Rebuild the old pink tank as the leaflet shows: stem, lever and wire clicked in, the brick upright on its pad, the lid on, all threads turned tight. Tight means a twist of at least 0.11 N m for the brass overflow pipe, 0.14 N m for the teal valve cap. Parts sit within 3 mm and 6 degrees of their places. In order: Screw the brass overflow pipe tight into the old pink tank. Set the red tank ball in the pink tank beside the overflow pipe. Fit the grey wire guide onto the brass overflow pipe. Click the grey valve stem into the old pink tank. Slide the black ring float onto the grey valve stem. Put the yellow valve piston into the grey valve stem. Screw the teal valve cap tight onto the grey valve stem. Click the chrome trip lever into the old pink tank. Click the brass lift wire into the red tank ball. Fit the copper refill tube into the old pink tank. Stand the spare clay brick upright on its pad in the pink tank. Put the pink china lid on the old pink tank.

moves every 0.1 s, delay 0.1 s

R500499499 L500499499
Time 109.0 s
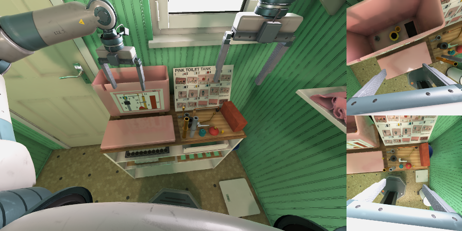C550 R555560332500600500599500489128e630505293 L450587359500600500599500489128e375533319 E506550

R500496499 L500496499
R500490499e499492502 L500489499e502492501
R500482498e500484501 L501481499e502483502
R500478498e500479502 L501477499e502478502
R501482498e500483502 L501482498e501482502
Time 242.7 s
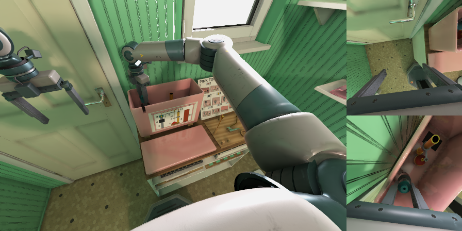C548 R458617381500600500553500415040e539541356 L398589322500600500594500534128e348534254 E480548

R502499499500568500500
R501499499500565500500
R501499499500546500500
R501499499500524500500
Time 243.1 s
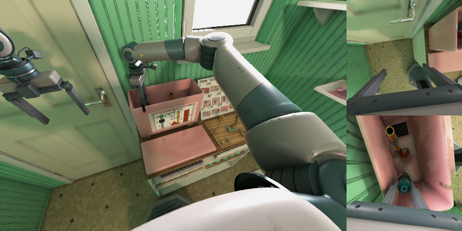C548 R458618381500600500477500403040e539540356 L398589322500600500594500534128e348534254 E480548

hold
hold
hold
R502499499500501500500e496498499
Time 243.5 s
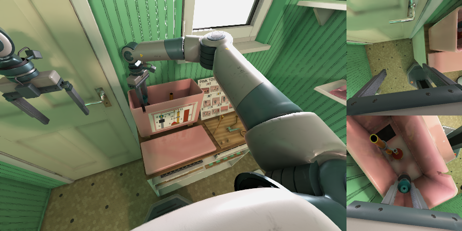C548 R458618381500600500465500406040e539539356 L398589322500600500594500534128e348534254 E480548

R502499499500501500511
hold
R501499500500496500500
R501499500500476500500
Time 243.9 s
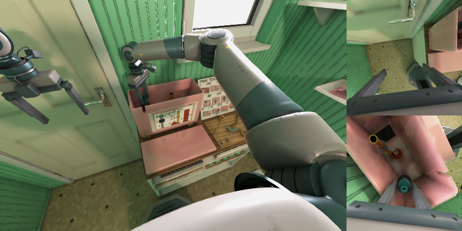C548 R458617381501600500465500406051e539538356 L398589322500600500594500534128e348534254 E480548

R501499500500455500500
R501499499500439500500
R502499499500434500500
R502499499500432500500
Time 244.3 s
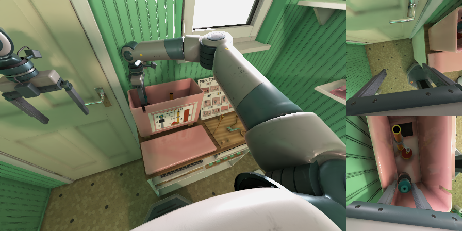C548 R458617381501600500516500401051e539539356 L398589322500600500594500534128e348534254 E480548

R502499499500432500500
R501500499500432500500
R501500499500432500500
R501499500500432500500e498505500
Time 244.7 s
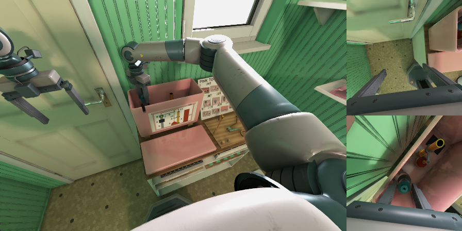C548 R458617381500600501588500453051e540543356 L398589322500600500594500534128e348534254 E480548

R502499499500432500500
R501498499500432500500
R501499499500432500500
R501499499500432500500
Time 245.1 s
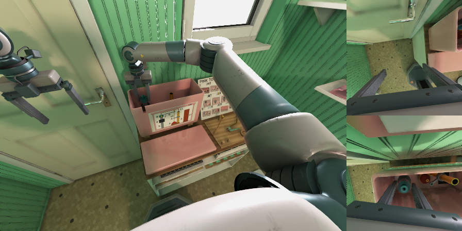C548 R458617381500600500595500532051e540544356 L398589322500600500594500534128e348534254 E480548

R502500499500435500500
R502499499500454500500
R502499499500475500460
R501499500500492500460
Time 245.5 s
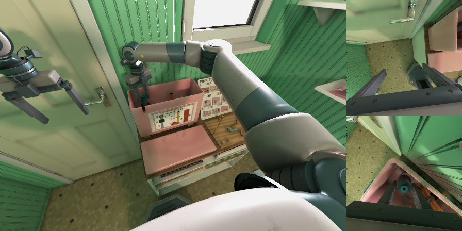C548 R458617381500600500560500580051e540545357 L398589322500600500594500534128e348534254 E480548

R501499500500503500460
R501499500500524500490
R501499500501546500490e497496499
R502499500501561500490
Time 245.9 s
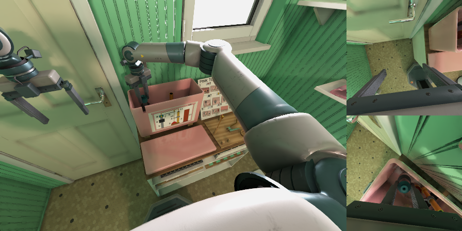C548 R458617381500600500576500565041e540545357 L398589322500600500594500534128e348534254 E480548

R502499500500567500500
R502499500500568500500
R502499500500568500500
R502499499500568500500e495494499
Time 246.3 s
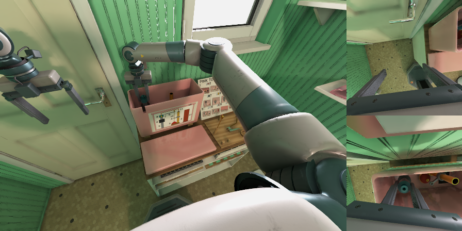C548 R458617381500600500600500501041e540544357 L398589322500600500594500534128e348534254 E480548

R502499499500568500500
R502499499500568500500
R502499499500568500500
R502499499500568500500
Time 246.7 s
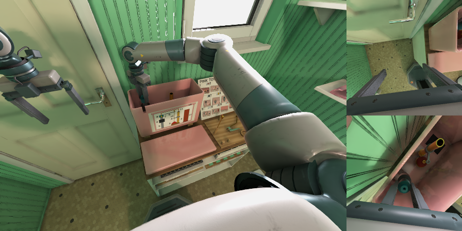C548 R458617381500600500561500421041e540541356 L398589322500600500594500534128e348534254 E480548

R502499499500568500500
R502499499500568500500
R502499499500565500500
R502499499500547500500
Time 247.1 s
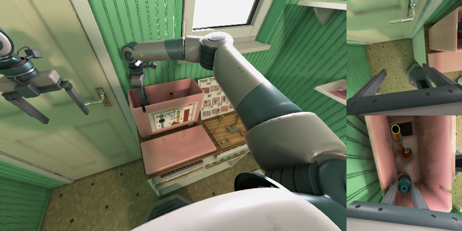C548 R458617381500600500495500400041e539540356 L398589322500600500594500534128e348534254 E480548

R502499499499525500511
hold
R501499499500497500500
R501499499500476500500e497500499
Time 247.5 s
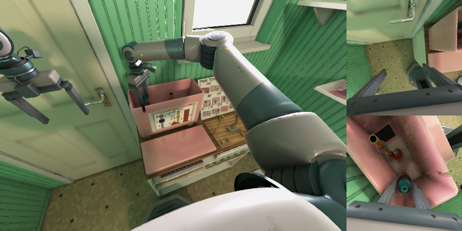C548 R458617381500600499465499406052e539540356 L398589322500600500594500534128e348534254 E480548

R501499499500454500500
R501499499500439500500
R501499499500433500500
R501499500500432500500
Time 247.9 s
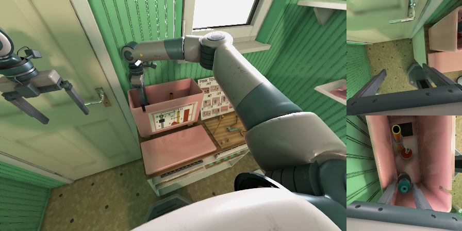C548 R458617381501600500516499401052e539540356 L398589322500600500594500534128e348534254 E480548

R501499500500432501500
R502500500500432501500
R502499499500432500500
R502499499501432500500
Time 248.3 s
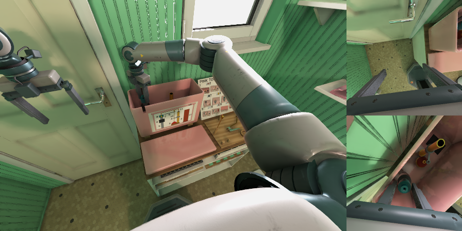C548 R458617381500600500588500453052e540543356 L398589322500600500594500534128e348534254 E480548

R501499499501432500500e498503500
R501499499500432500500
R501499499500432500500
R501499499500432500500
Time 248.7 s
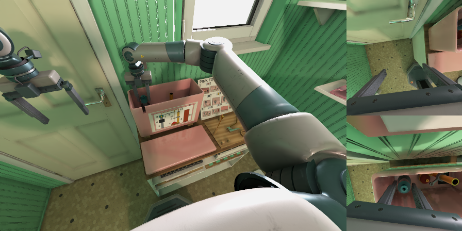C548 R458618381500600500595500532052e540544356 L398589322500600500594500534128e348534254 E480548

R501499499500436500500
R502499499500454500500
R502499499500475500460
R502499499500492500460
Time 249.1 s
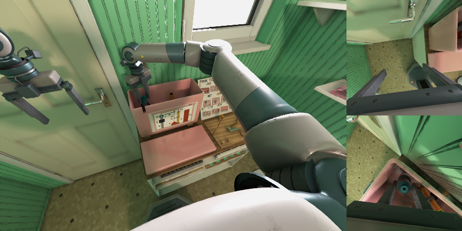C548 R458618381500600500560500580047e540546357 L398589322500600500594500534128e348534254 E480548

R501499500500503500460
R501499500500524500490
R501499500500545500490
R502499499500561500490
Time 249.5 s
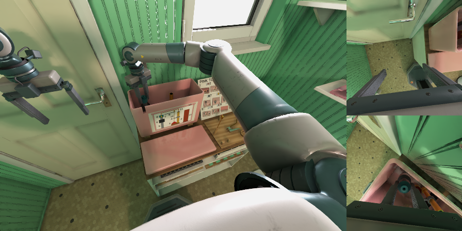C548 R458618381500600500576500565040e540545357 L398589322500600500594500534128e348534254 E480548

R502499499500567500500e497495499
R502499499500568500500
R502499500500568500500
R502499499500568500500
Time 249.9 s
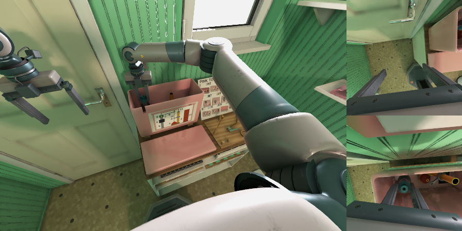C548 R458618381500600500600500491040e540543356 L398589322500600500594500534128e348534254 E480548

R502499499500568500500
R502499499500568500500
R502499499500568500500
R502499499500568500500e494495499
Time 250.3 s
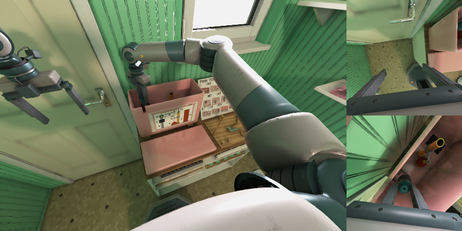C548 R458618381500600500562500421040e540542356 L398589322500600500594500534128e348534254 E480548

R502499499500568500500
R501499499500568500500
R502499499500565500500
R502499499500546500500
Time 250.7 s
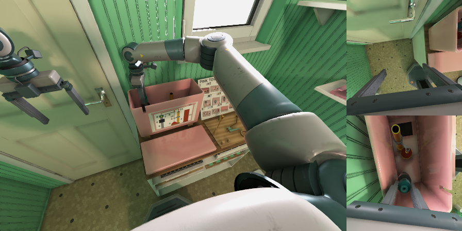C548 R458618381500600500485500401040e539540356 L398589322500600500594500534128e348534254 E480548

R502499499500524500500
hold
hold
hold
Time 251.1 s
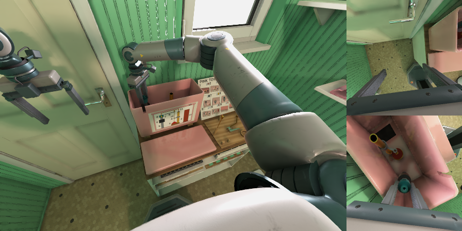C548 R458618381500600500465500406040e539540356 L398589322500600500594500534128e348534254 E480548

R502499499500501500500
R502499499500501500511
hold
R501499499500496500500
R501499499500478500500
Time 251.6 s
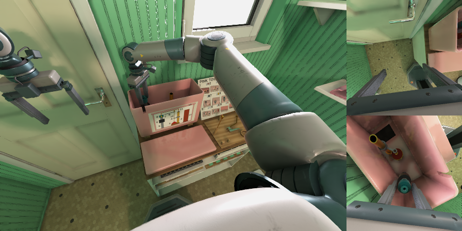C548 R458618381500600500465500406051e539540356 L398589322500600500594500534128e348534254 E480548

R501499499500457500500
R501499500500443500500
R501499500500438500500e497505500
R501499500500437500500
